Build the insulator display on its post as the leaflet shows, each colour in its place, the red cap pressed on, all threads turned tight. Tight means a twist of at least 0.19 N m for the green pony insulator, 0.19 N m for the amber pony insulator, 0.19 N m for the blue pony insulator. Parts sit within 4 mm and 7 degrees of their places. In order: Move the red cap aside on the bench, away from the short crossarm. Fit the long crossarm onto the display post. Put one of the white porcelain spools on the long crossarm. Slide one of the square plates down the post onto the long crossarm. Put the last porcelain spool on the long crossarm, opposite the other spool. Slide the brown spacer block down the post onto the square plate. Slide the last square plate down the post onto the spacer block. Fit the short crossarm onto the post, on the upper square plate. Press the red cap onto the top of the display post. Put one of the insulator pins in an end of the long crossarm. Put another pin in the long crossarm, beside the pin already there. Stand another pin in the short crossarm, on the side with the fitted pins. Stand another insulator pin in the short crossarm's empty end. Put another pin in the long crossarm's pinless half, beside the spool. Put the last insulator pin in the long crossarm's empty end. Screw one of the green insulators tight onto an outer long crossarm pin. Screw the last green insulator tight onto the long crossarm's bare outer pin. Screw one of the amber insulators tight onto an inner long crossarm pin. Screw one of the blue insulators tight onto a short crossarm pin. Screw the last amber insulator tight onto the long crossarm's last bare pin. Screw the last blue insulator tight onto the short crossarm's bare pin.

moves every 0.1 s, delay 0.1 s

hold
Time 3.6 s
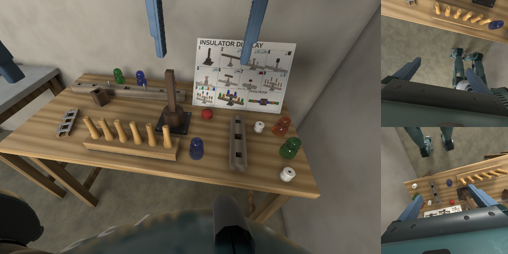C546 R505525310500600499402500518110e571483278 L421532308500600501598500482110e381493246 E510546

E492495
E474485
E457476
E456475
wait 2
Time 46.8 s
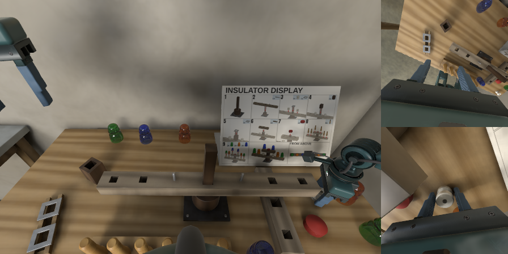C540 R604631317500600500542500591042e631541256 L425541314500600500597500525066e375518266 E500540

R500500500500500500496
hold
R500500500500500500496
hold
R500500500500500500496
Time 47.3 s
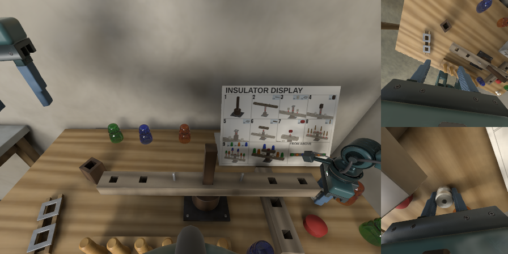C540 R604631317500600500542500591035e631541257 L425541314500600500597500525066e375518266 E500540

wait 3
R500485500
R500468500500499500500
R500450500500496500500
R500440500500493500500
R500434500500491500500
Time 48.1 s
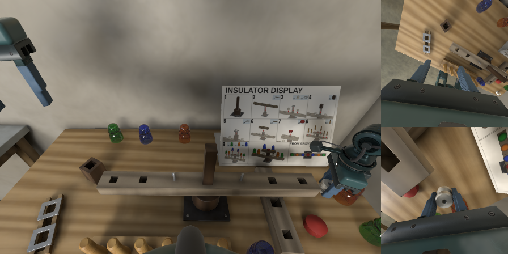C540 R604616317500600501538499592035e633539252 L425541314500600500597500526066e375518266 E500540

R499433500499489500500
R499433500499488500500
R498434500499489499500
R492435500500488499500
R482437500500487500500
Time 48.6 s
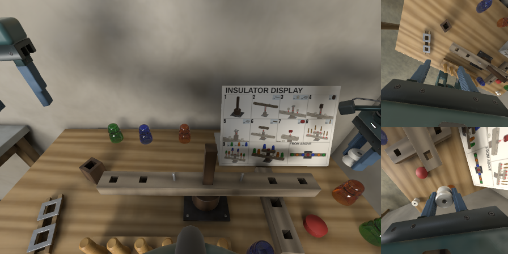C540 R604582316500600500520500598035e633536248 L425541314500600500597500526066e375518266 E500540

R468444500499486500500e493478521
R456454500499485500500e489473527
R445469500500485500500e486473529
R438482499500487500500
R434492499500488500500
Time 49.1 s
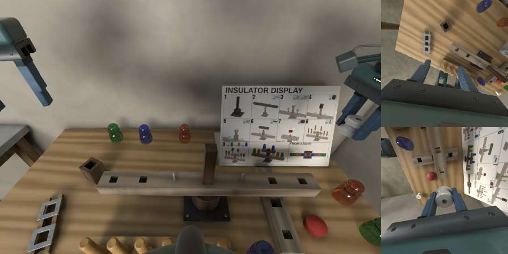C540 R583558317501600500494500600035e629525259 L425541314500600500597500526066e376518266 E500540

R432498499499489501500
R432501499499489501500e470479539
R432502499500489501500e466479538
R432501500501489501500e461481538
R432501500500489501500e456483537
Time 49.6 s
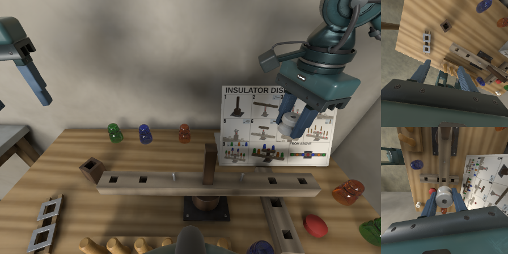C540 R548557316501600500474500596035e615513278 L425541314500600500597500525066e376518266 E500540

R432501500500489501500e451485535
R432501500500489501500e447487532
R432502500500489501500
R432505500500489501500
R434512500500488501500
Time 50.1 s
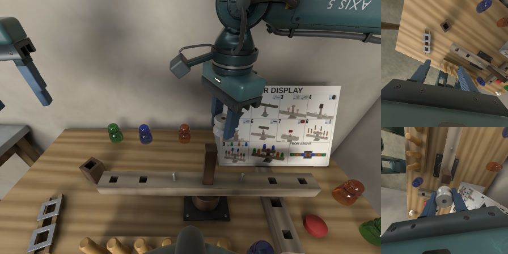C540 R514557316501600500455501589035e589506296 L425541314500600500597500526066e376518266 E500540

R438521500500487501500
R452537501501486501500e457516516
R468551501501486501500e471522513
R485559501500488501500e486528512
R495559501500491501500e494530511
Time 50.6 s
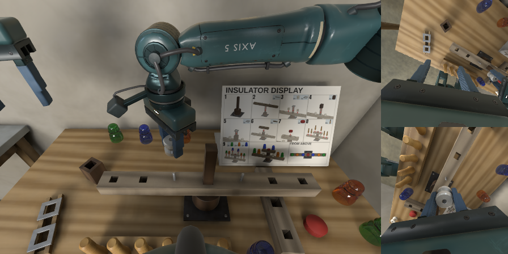C540 R489574315501600500435501576035e563511306 L425541314500600500597500526066e376518266 E500540

R500548501500494501500e499525508
R501535501e499518505
R501518500e500508502
R500506500
hold
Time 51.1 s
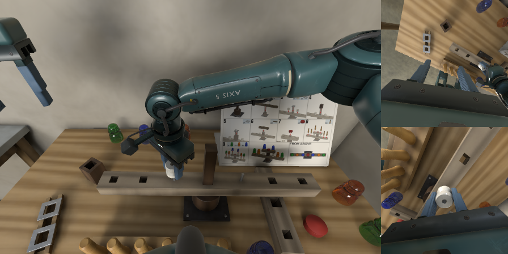C540 R489593316500600500430500571035e561522309 L425541314500600500597500525066e375518266 E500540

hold
R501504503
R501508505499500500500
R501510505
R500508502
R500505500
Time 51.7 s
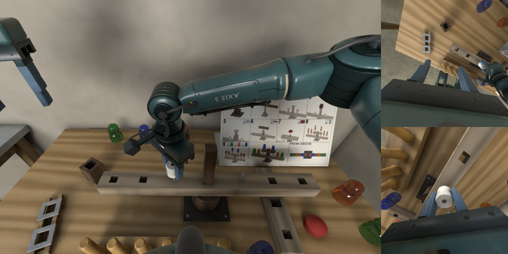C540 R489596317500600499430501571035e561524310 L425541314500600500597500525066e375518266 E500540

hold
hold
R500500500
R500501500
R500508500
R500514500
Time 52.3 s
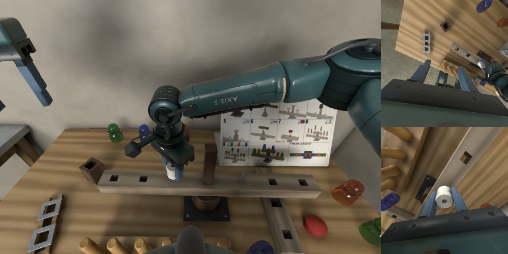C540 R489598317500600499430501571035e561525310 L425541314500600500597500526066e375518266 E500540

R500516500
R500513500
R501508499
hold
hold
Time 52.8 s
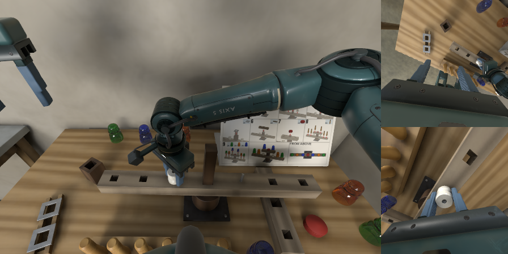C540 R489604317500600499430501571035e561528311 L425541314500600500597500525066e375518266 E500540

R500501500
R500501500500500499513
hold
hold
R500500500
R500498500 L499502500499500500500
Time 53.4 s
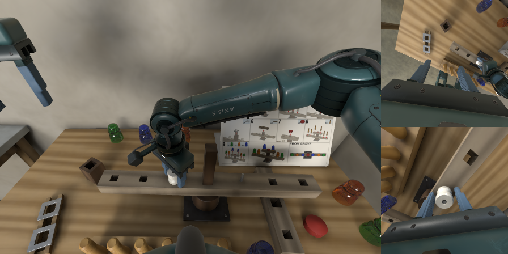C540 R489604317501600499430501571048e560528311 L425541314500600500597500525066e376518266 E500540

R500486500 L494512501496500499500
R502472499 L488525502493499498500
R512462491 L481539502490498496500
R525459481 L476548503487498495500
R537463472 L473553503485498495500
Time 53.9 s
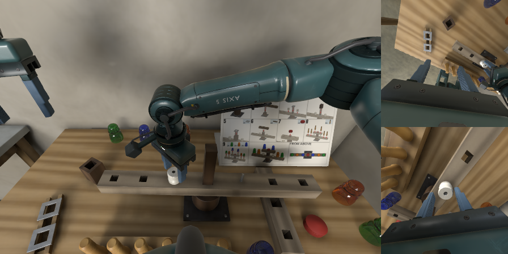C540 R491594316501600500430501571048e563523309 L420551315503600491596499527066e374522265 E500540

R544468466e547477483 L473555504484498495500
R548471465e549480479 L473555504485498495500
R549471466e551484475 L473554504485498495500
R550471471499500500500e552488470 L473554504485498495500
R552469478 L474554504485498495500e508511518
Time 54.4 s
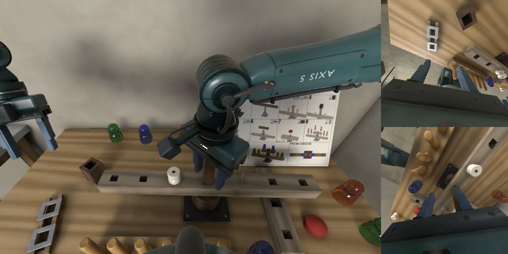C540 R513577300500600500430500571048e587512300 L406579317513593464595498531066e372532266 E500540

R554468488 L474554504485499495500e511514522
R556468496 L474552504485499496500e515519529
R555468507 L476551503486499496500
R554469516500500500500 L480547501488498497500
R553469524 L489537495493499498500
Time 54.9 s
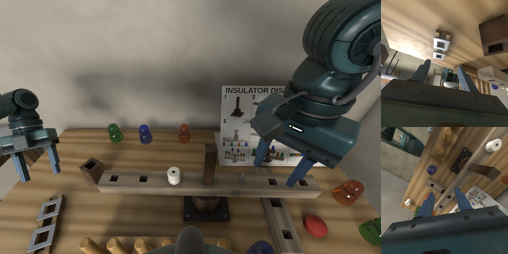C540 R540561295500600500430500571048e613512280 L392607318522578441594499533066e379542279 E500540

R552471529 L499526490497500499500
R550472532 L502512492
R548473532e507502488 L501504497
R541477527 L500500500
R532483520
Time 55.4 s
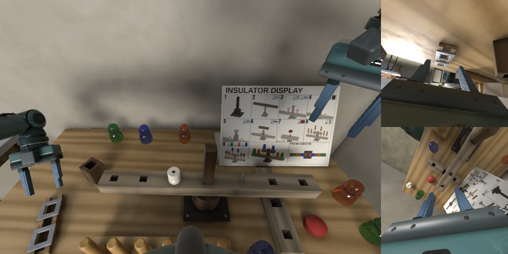C540 R566546308499600500430500571048e623518268 L390618315524573436594500534066e382548281 E500540

R518491512501500499500
hold
hold
hold
L502507494
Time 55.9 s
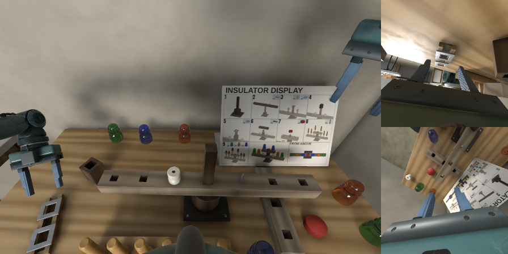C540 R575541314500600500430500571048e624518267 L390618315524573436594500534066e382548281 E500540

L504515487500500501500
L505520482
L506520482
L505517485
L504513489
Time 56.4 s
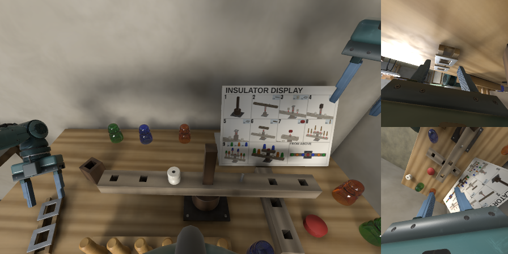C540 R575541314500600500430500571048e624518267 L392625309523573436594500534066e379550277 E500540

hold
L501502498
hold
L500500500500500500493
hold
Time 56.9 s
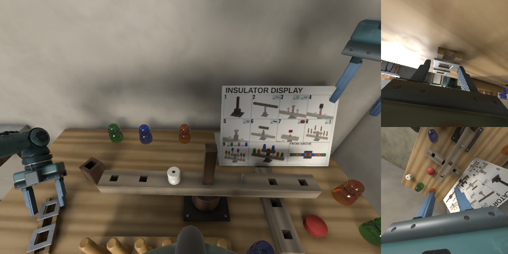C540 R575541314500600500430500571048e624517267 L393629306523573436594500534066e378551276 E500540

L500500500500500500493
hold
L500500500500500500493
hold
hold
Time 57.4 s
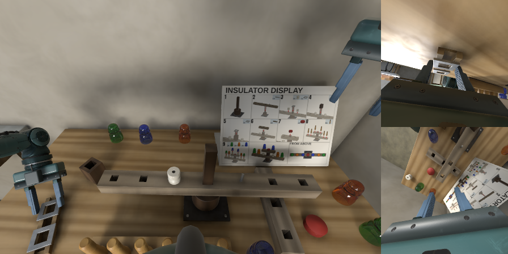C540 R575541314500600500430500571048e624517267 L393629306523573436594500534053e378551276 E500540

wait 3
L501484500e497490499
L504467500
L516453499500501500500
L530448497500502500500
L539445497500502500500
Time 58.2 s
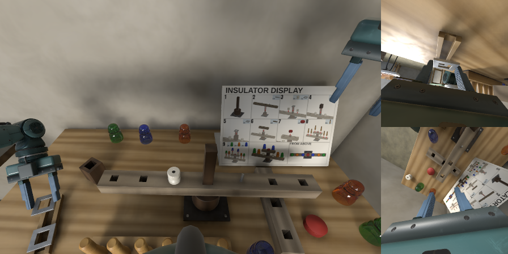C540 R575541314500600500430500571048e624517267 L396618305523573436594500534053e376545273 E500540

L542445496500501500500
L544447496500501500500e502483502
L546450497500502499500e505482508
L551454500499502499500
L555459502499503500500
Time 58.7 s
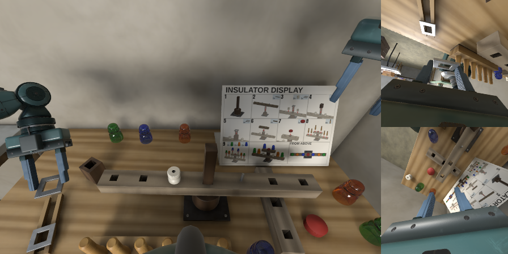C540 R575541314500600500430500571048e624517267 L417590304521574436595500531053e375536271 E500540

L559465505499503500500
L561470506499502499500
L564476508498502499500
L565481510498503499500e541487539
L566486511498503499500e547487538
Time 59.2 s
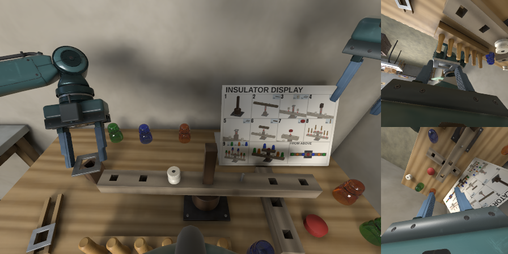C540 R575541314500600500430500571048e624517267 L448572306518573434596501527053e387530287 E500540

L567488512499503499500
R500500500 L567489512499503499500
L567488511499504499500
L566489510499506499500
L565491510500508499500e571494518
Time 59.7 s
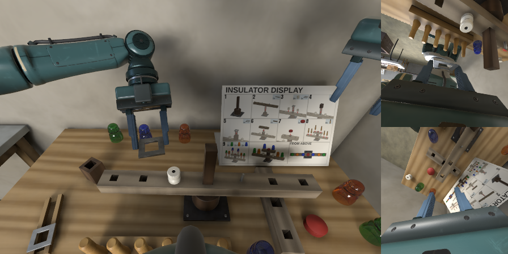C540 R575541314500600500430500571048e624517267 L482566312513571431598501520053e414526305 E500540

L560493508501512499500
L553498505503514499500
L534510503503511499500
L516519502501506500500
L503517502
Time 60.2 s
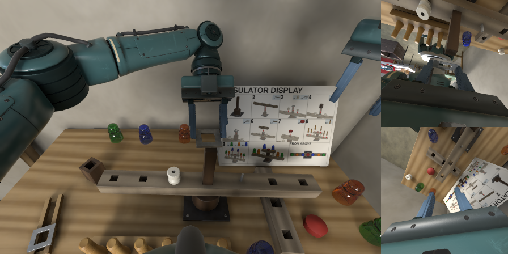C540 R575541314500600500430500571048e623517267 L510564315500573432600500501053e448525310 E500540

hold
hold
hold
L501504502501500500500
L501508503
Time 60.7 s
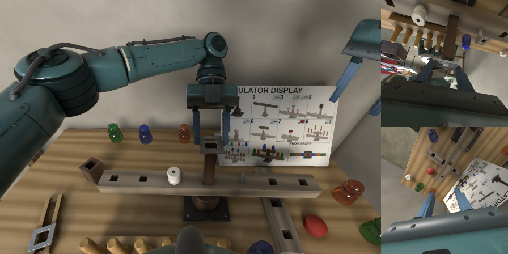C540 R575541314500600500430500571048e624517267 L512568315499573432600501499053e450528310 E500540

L501510502
L500508501
L500505500
hold
hold
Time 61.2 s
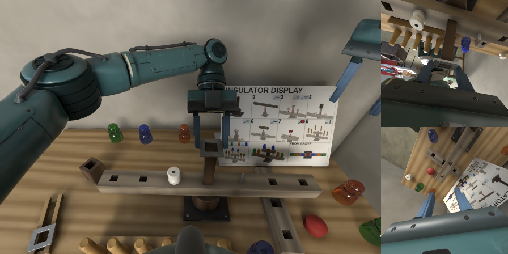C540 R575541314500600500430500571048e624517267 L512572316499573432600501499053e451530311 E500540

hold
L500508501
L500518501
L500530501500499500500e499512501
L500537501
L499541502
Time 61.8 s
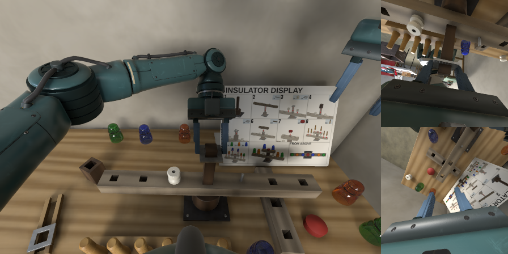C540 R575541314500600500430500571048e624517267 L512579316499573432600501499053e451533311 E500540

L500541502
L499540502
L499538502e504518499
L499529502e505511499
L499519503e502507498
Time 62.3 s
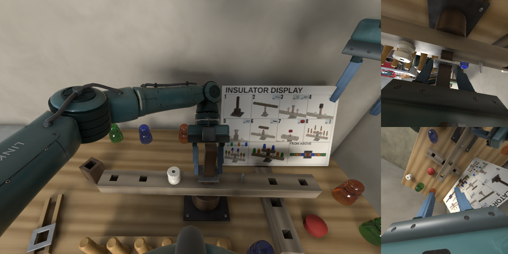C540 R575541314500600500430500571048e624517267 L512599316499573432600500499053e452544311 E500540

L499509503
hold
hold
hold
L499502502501499500513
hold
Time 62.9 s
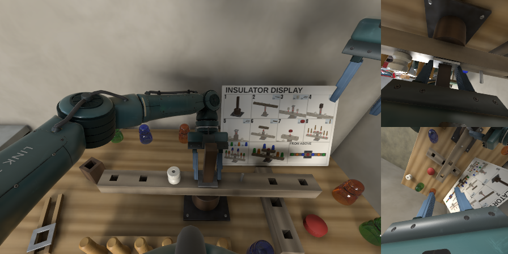C540 R575541314500600500430500571048e624517267 L512604316499573432600501499053e453546311 E500540

hold
L499502501
R502508500 L499496506
R507522498500501500500 L499486515
R512540496 L496472524502501499500
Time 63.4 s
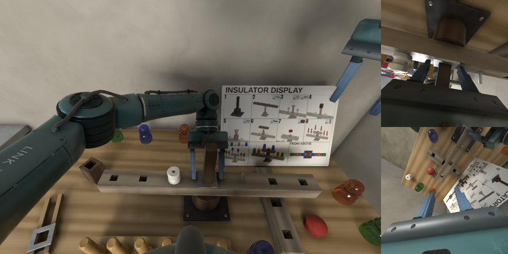C540 R575542314500600500430500571048e624518267 L511604317499573432600501500066e454546311 E500540

R517554495500501500500 L488463528504501499500
R519563494500501500503e515525474 L473460526506500500500
R519566493 L457465518509500500500
R519565493500501500500 L447468511512500500500e440465500
R519565493 L444470508513500500500e437465493
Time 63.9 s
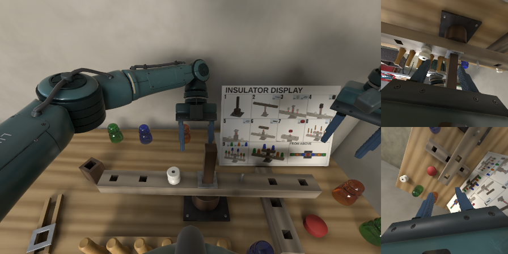C540 R583570311500600500431500572051e631530256 L501587329499579439600500500066e447536311 E500540

R518559494500501500500 L444469507513500500500e441468487
R515548495 L444469504513500500500e443472482
R509531497 L444469500513500500500e444475477
R504514499 L445469495513500500500e446478472
L446469491513500501500
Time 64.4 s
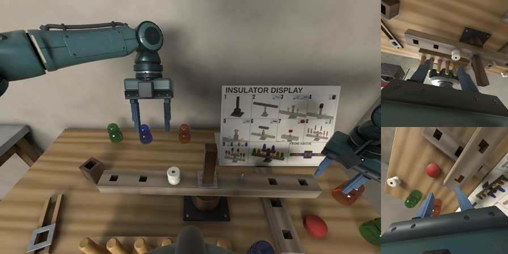C540 R591597308500600500432500573051e634538247 L472571332500591459600500500066e416520304 E500540

L447468487513500501500
L449468482513500500500
L450469478513500500500
L451469476513500501500e459496454
L452469475512500501500e463500453
